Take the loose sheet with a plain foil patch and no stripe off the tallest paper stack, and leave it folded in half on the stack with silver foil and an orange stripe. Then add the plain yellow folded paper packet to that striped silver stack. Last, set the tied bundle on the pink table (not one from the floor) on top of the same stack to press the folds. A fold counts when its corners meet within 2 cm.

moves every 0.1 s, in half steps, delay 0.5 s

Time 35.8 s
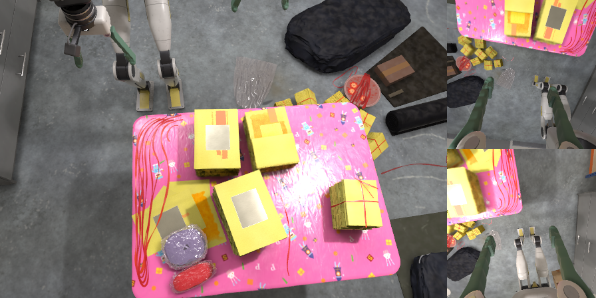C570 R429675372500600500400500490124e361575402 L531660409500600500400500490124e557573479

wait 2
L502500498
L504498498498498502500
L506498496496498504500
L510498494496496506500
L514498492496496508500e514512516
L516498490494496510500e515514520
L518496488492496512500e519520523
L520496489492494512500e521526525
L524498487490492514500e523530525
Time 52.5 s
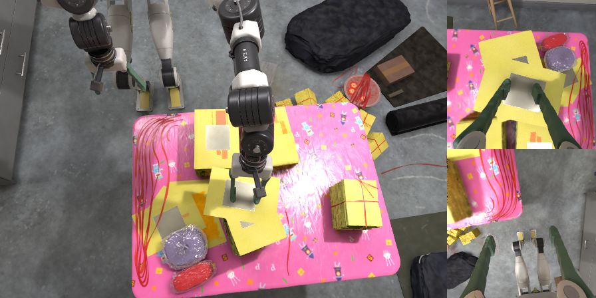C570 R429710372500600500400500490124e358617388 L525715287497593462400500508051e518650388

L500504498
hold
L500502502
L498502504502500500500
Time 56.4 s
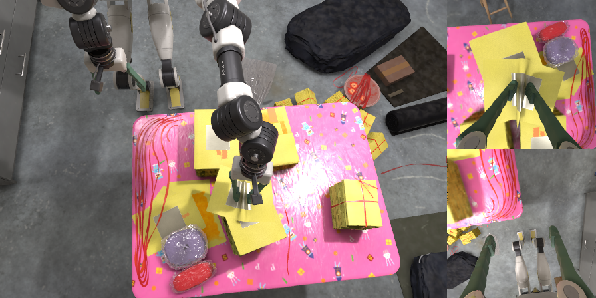C570 R429710372500600500400500490124e358617388 L524717288495595470401500515015e508652385

L500504498
L500504500500500500500
hold
L500506498
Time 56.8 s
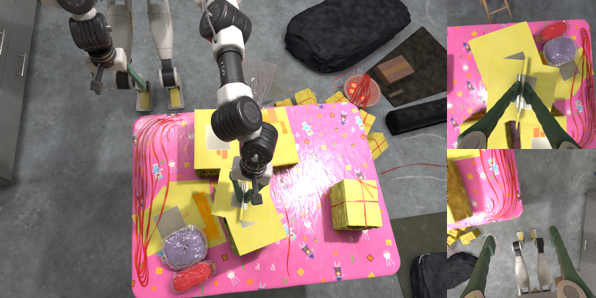C570 R429710372500600500400500490124e358617388 L524717288495595470401500515002e508652385

hold
hold
hold
hold
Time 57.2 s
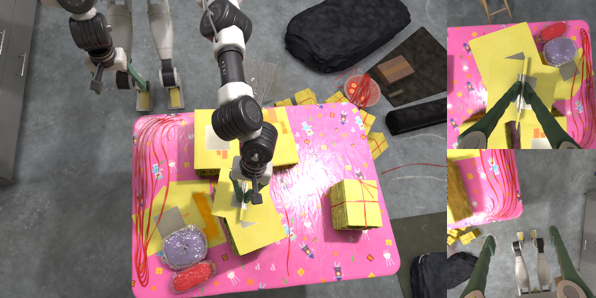C570 R429710372500600500400500490124e358617388 L524717288495595469401500515002e508652385

R476500497496500500500 L498484508502500504500
R450500493490500500500 L496460518502498506500
R432498492486500498500 L491432528500498510500
R426500494486500498500 L489418536502498512500e529438527
R426500492486500500500e424504498 L489414544502498514500e537432535
R428500492486500500500e430508498 L485422546504498518500e543438541
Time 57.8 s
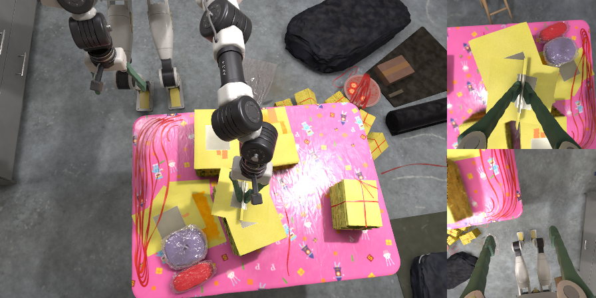C570 R429710372500600500400500490124e358617388 L524717288495595469401500515002e508652385

R438500492486500500500e438508502 L475454541503496524500e561456542
R444500495488500500500e448506505 L465488541503496526500e577488536
R448500493490500502500e450506507 L461502537503498528500e591510532
R440500492488500502500e442508508 L455508543503498532500
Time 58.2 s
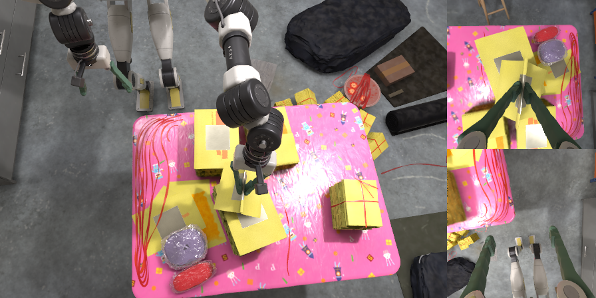C570 R416710371502600491400501490124e344615388 L522705293490595469401494514002e512643389

R430500492486500500500e434514512 L445514549503496538500
R428498492486502500500e430514514 L441510548503494540500
R434500494488500500500e436516514 L443510549503496540500
R446500495490500500500e448516513 L445512549503496540500
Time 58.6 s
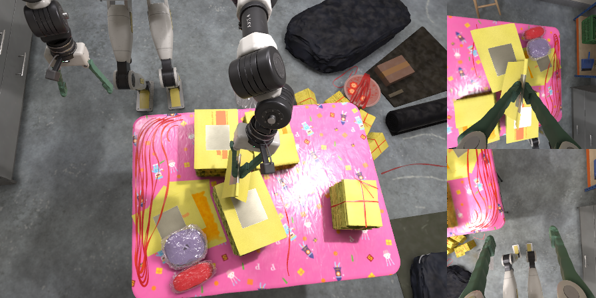C570 R402710369503598481400501490124e329617388 L517694302477593470403479511002e525634397

R460500495492500500500 L445514549503496542500
R480500497 L445514549503496542500
L445512549503496540500
R500500500 L445512549503496540500
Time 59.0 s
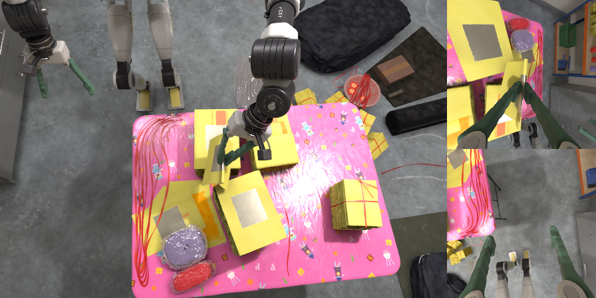C570 R386710367503595470400501490124e312621391 L504696312453583470412453507002e551645409

L445512549503496540500
L447512547503496540500
L451512543503496538500e533562551
L457510537501498532500
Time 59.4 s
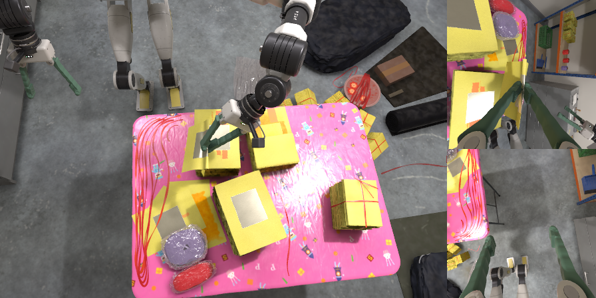C570 R379710366504594466401501490124e306622392 L492699323433568469428430503002e566662419

L467506527501498524500
L482504514502498514500
hold
hold
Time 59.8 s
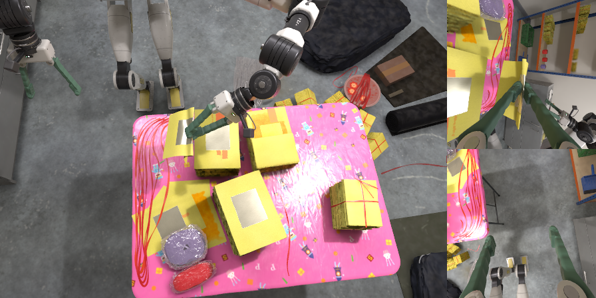C570 R379710366504594466401501490124e306622392 L482701331420551467446416500002e572674427

hold
hold
hold
hold
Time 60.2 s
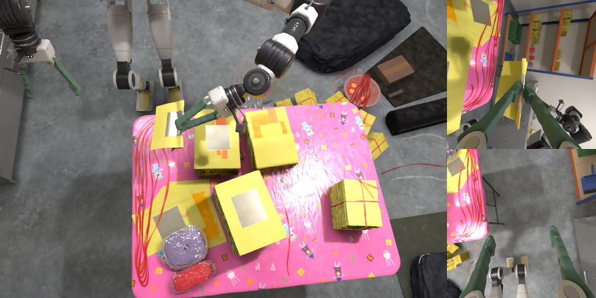C570 R379710366504594466400500490124e306622392 L475702337414537466462408498002e576682433

hold
L500526502500500496500
L502554502500500492500
L502576500500500488500
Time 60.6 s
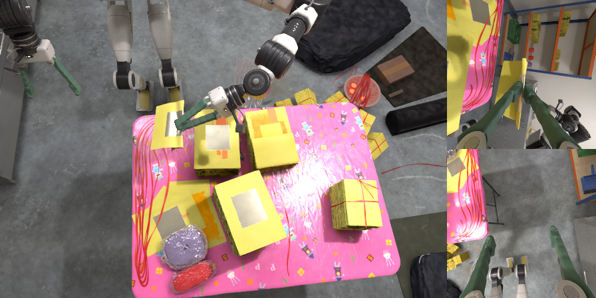C570 R379710366504594466400500490124e306622392 L475702337413536466462407498002e576682434

L510580498500500484500
L536570501500500482500
L566552502501500480500e508484512
L584532502501500480500e511474520
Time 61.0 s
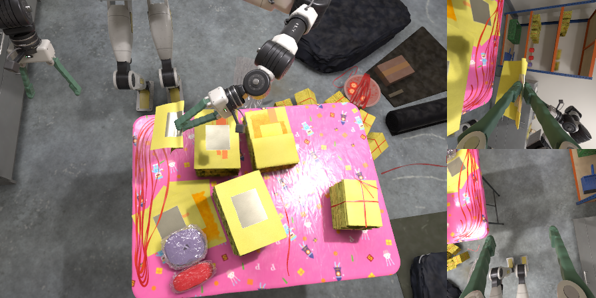C570 R379710366504594466400500490124e306622392 L475706338414538466460408498002e576683433

L588520502501500480500
L582514502501500480500
L576508502500500482500
L562506502502500484500
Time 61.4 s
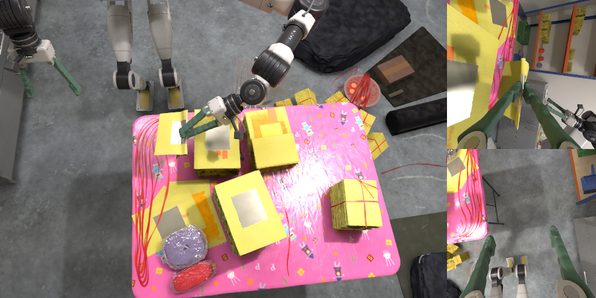C570 R379710366504594466400500490124e306622392 L480721338419547466450413498002e576684434

R500500500 L548504501502500488500
L524502501500500492500
L508502500500500496500
hold
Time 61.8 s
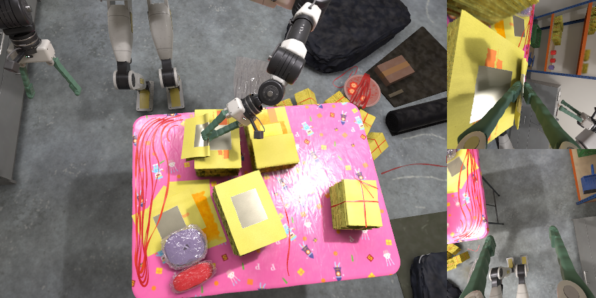C570 R379710366504594466400500490124e306622392 L496725338425557466440420498002e578680438

hold
hold
L500500500500500500516
hold
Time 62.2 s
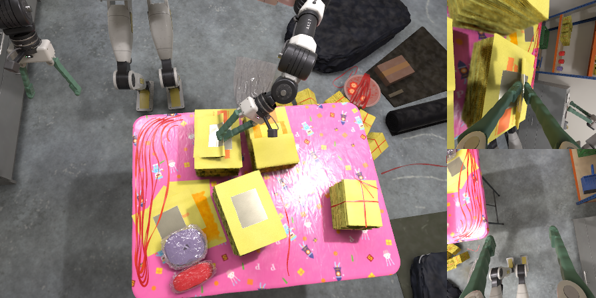C570 R379710366504594466400500490124e306622392 L506726339430563466433426497002e578678439

hold
hold
hold
hold
L502496500
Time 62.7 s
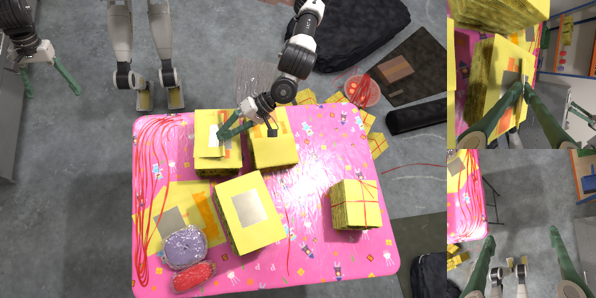C570 R379710366504594466400500490124e306622392 L506726339431564467433426497007e578678439

L512488504
L522480509
L526474513
L520476511
L512488506
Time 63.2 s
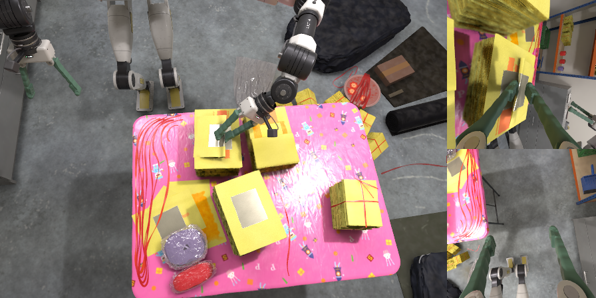C570 R379710366504594466400500490124e306622392 L506726339431564467433426497018e578678439

hold
hold
L514480496e500484496
L530462491504502498500
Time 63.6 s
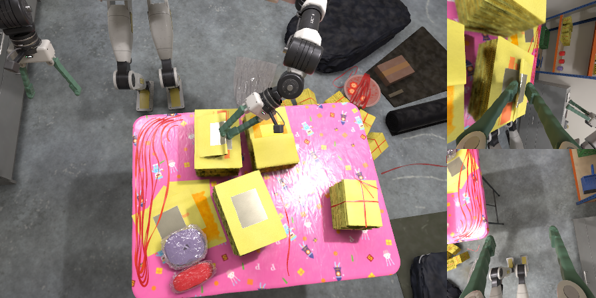C570 R379710366504594466400500490124e306622392 L511722341431564466433426497018e579676441

L548468485512504496500
L555490481520508493500e464448431
L555500479522508493500e454434425
L549500481520508493500e442430424
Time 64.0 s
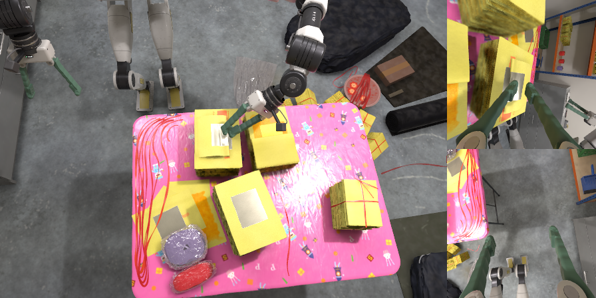C570 R379710366504594466400500490124e306622392 L512721341431564467433426497018e580676442

L542500485518508492500e436430422
L536500487516506492500e432436426
L528500489510504492500
L514498492
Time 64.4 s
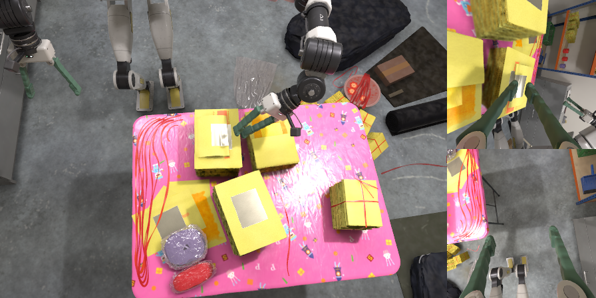C570 R379710366504594466400500490124e306622392 L522715338431568476431428493018e576668434

hold
L502502502
L500502500
hold
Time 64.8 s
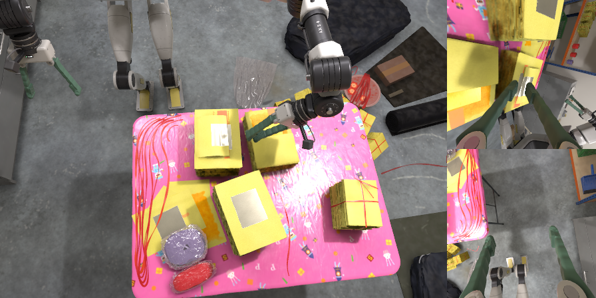C570 R379710366504594466400500490124e306623392 L531715335433573487428432488018e563654418

L498502500502500500540
L486516500e512506506
L468532497e526520517
L460542497e528530517
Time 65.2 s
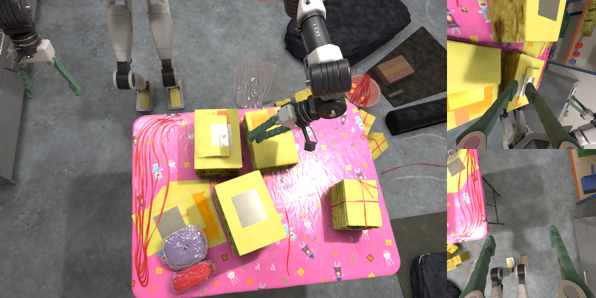C570 R379710366504594466400500490124e306622392 L532715335434574488427433488018e559652415

L462542497e522534511
L474538497498498500500e518532510
L490536500
L506528502
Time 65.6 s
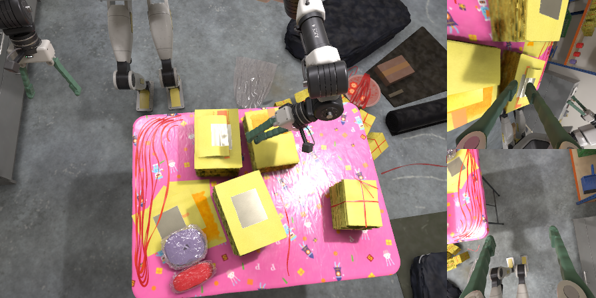C570 R379710366504594466400500490124e306622392 L530718335434574489427433487024e560652415

L518520504
L526510503
L530504505
L532500505
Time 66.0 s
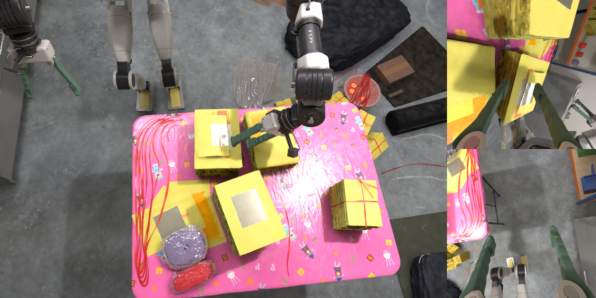C570 R379710366504594466400500490124e306622392 L523727334434575489427433487058e564659418

L532500505
L530500505
L528500505
L518500502
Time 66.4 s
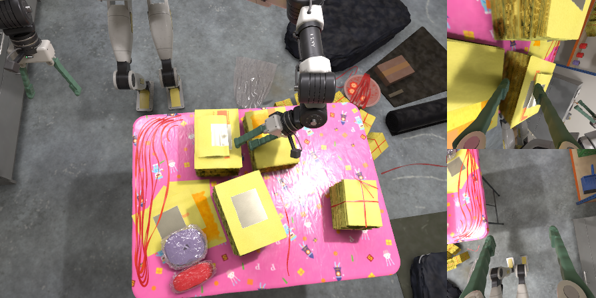C570 R379710366504594466400500490124e306622392 L527730335434574488427433487058e565661418

L506500502
hold
L500500500
hold
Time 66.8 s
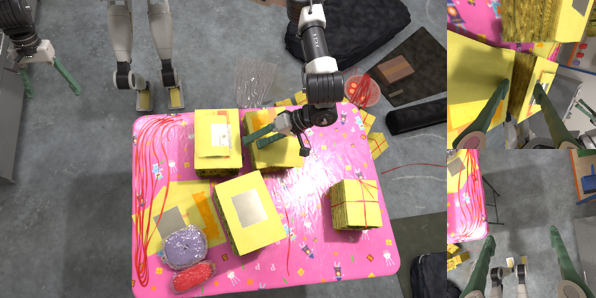C570 R379710366504594466400500490124e306622392 L535730336434574488427433487058e564659417

L506500498
L512500498
L516500498
L516500498
L516500496
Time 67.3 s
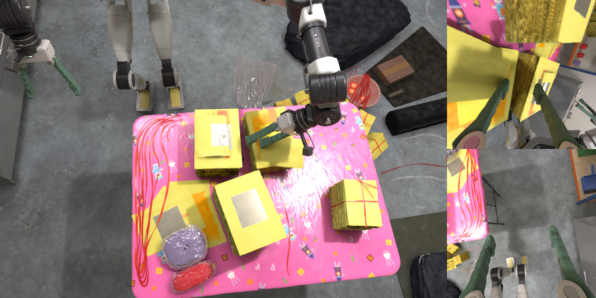C570 R379710366504594466400500490124e306622392 L536730336434574488427433487058e563659417

L516500496
L510500498
hold
hold
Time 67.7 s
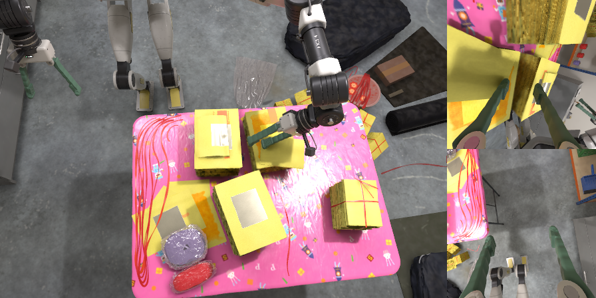C570 R379710366504594466400500490124e306622392 L538730336434574488427433487058e562659416

L504482500
L508466500
L518458502498496504500
L532466505498494510500
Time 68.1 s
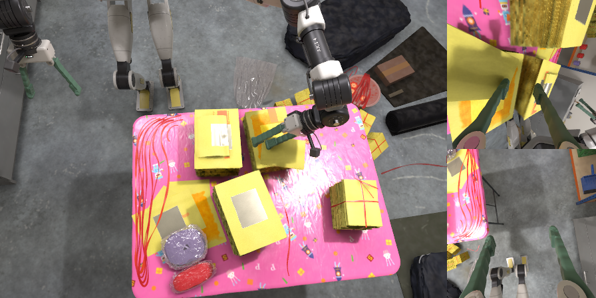C570 R379710366504594466400500490124e306622392 L541730336434574488427433487058e560658413

L552478505496488516500
L562492504493484522500
L572500506491480526500e533538527
L576498504489480528500
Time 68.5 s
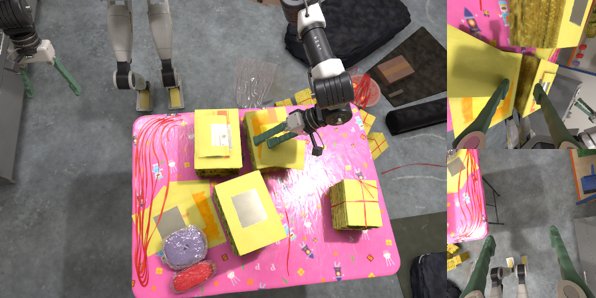C570 R379710366504594466400500490124e306622392 L542726336434574488427433487058e559655413

L578498504489478528500
L578498504489478528500
L580498504489478528500e527560525
L576504506491478526500e525560529
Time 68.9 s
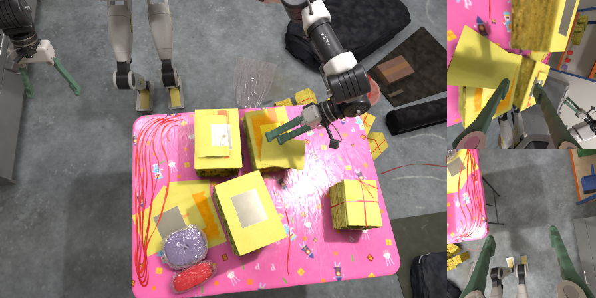C570 R379710366504594466400500490124e306622392 L551721337428566480436425484058e561656415

L564528508491484520500e518566516
L546552507494490512500e506570508
L522564503e504556508
L502560496e506538512
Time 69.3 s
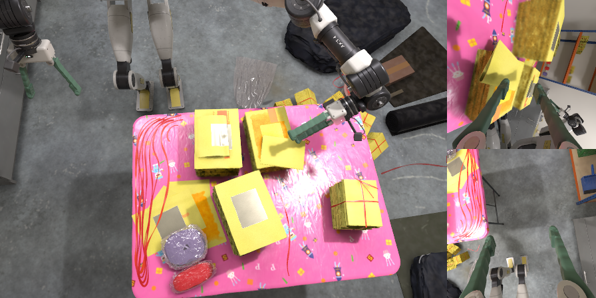C570 R379710366504594466400500490124e306622392 L568721338420549464455413481058e566667419

L484544492e512516518
L470530487500498500500e513498520
L464518485e512492518
L466514487e508494512
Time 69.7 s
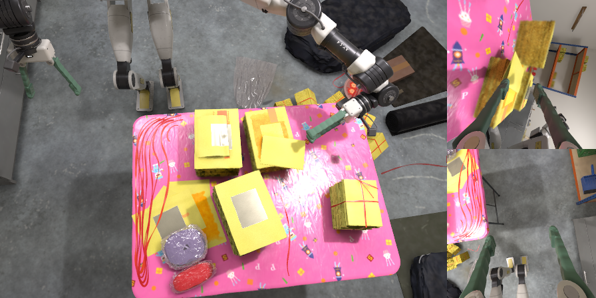C570 R379710366504594466400500490124e306622392 L581726340419535453470406482058e569681422

L480508493e506496508
Le502498502
L500500500
hold
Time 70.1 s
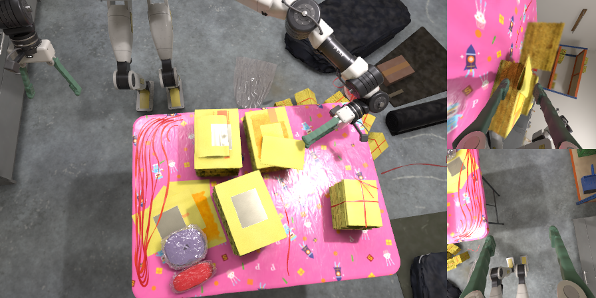C570 R379710366504594466400500490124e306622392 L579736339419534452471406482058e571686426

L500500498500500500460
L500500500500500500460
L500500500500500500460
L500500500500500500460
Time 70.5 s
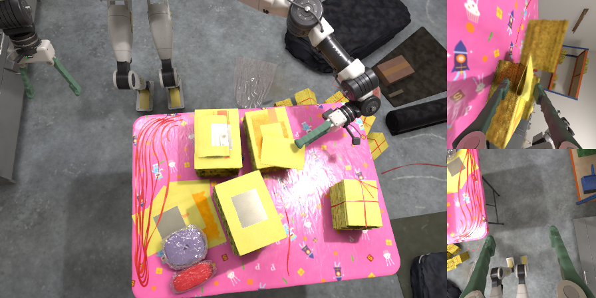C570 R379710366504594466400500490124e306622392 L574738337419534452471406482058e572685427

L500500500500500500462
L500500500
hold
hold
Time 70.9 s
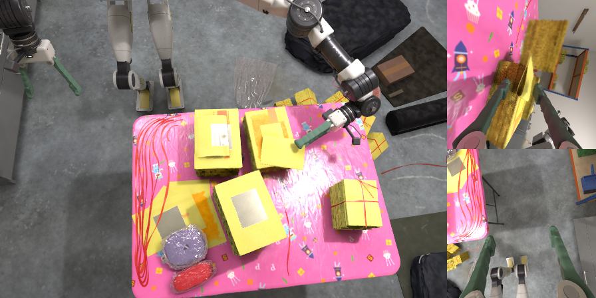C570 R379710366504594466400500490124e306622392 L574738337419534452471406482051e572685427

hold
hold
L500480500
L500460500
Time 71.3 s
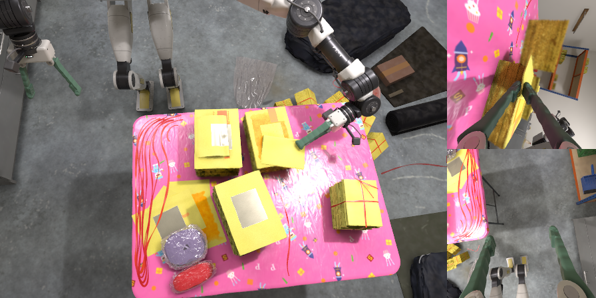C570 R379710366504594466400500490124e306622392 L574738337419534452471406482003e572685427

L498444500
L492438502
L484430502
L476428501
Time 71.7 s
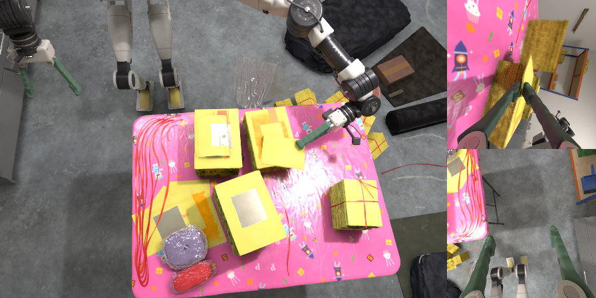C570 R379710366504594466400500490124e306622392 L574738337419535452471406482003e572685427

L474432503
L478444503
L486468502
hold
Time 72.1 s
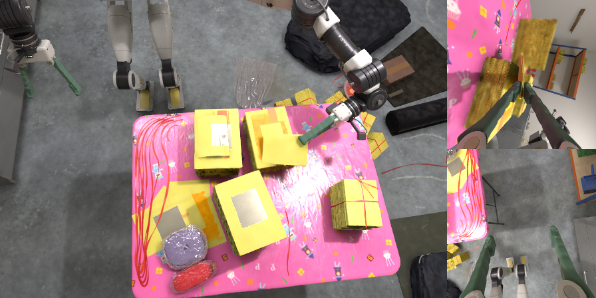C570 R379710366504594466400500490124e306622392 L573725337420535452471406482003e574678430

L500500498
hold
hold
hold
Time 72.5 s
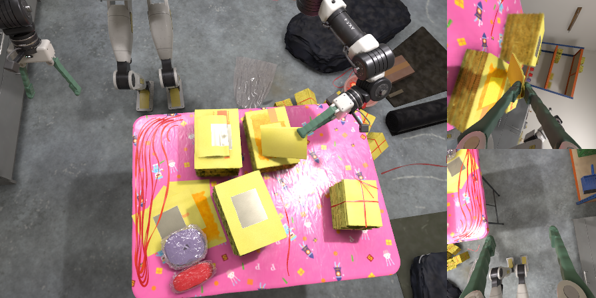C570 R379710366504594466400500490124e306622392 L568712337420535452470406482003e577670436

hold
hold
hold
hold
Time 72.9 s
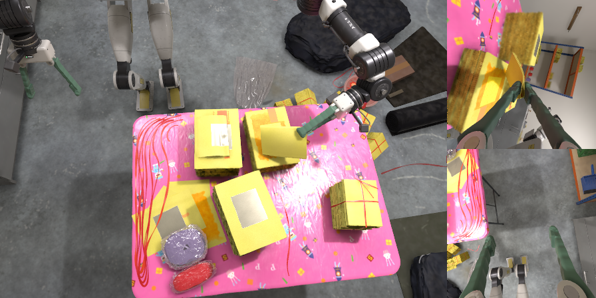C570 R379710366504594466400500490124e306623392 L568712337419535452471406482003e577670436

hold
hold
hold
hold
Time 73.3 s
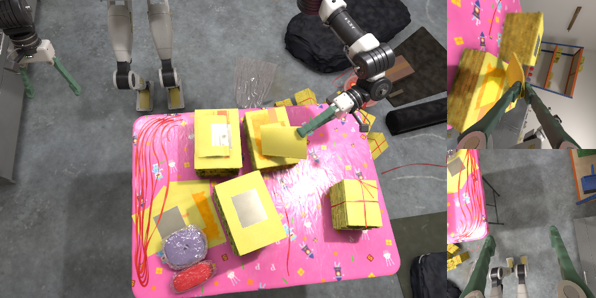C570 R379710366504594466400500490124e306622392 L568712337419535452471406482003e577670436

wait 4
L486492504492498504500e519518539
L474482505484496508500e532538571
L472476507482494510500e532546581
L474474505482492510500
L474472505480492507500
